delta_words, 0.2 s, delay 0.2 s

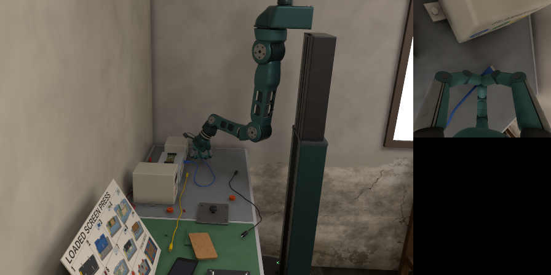R -15 759 1898, -8 85 51, 80 -25 54, 2, tips 0 -9 137, 5 3 136, -11 6 136. Base. Camera 791, 1 33 95, 100 -3 0

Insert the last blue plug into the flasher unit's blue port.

R left 6 up 16 away 21 tipnear 1 ccw 2 close 2t500505497i495497497m505497496 B500500500
